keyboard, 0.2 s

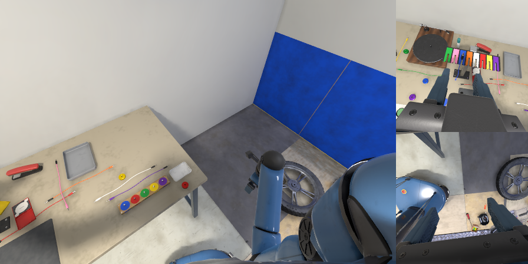R 258 743 331, 0 100 10, 74 -7 67, 94. L -899 477 35, -44 67 59, 80 0 60, 47. Base. Camera 923, 0 76 65, 100 0 0

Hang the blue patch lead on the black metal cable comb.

esc
